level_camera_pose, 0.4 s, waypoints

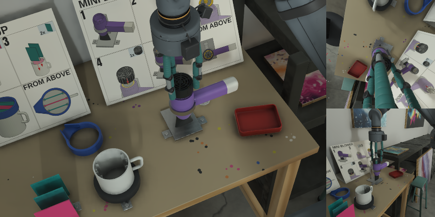R -31 759 662, 0 100 0, -100 0 5, 57. Camera 938, -7 79 61, 100 9 0
R492690416500600500400500505057

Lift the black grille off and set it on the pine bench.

R492689416500600500402500480047
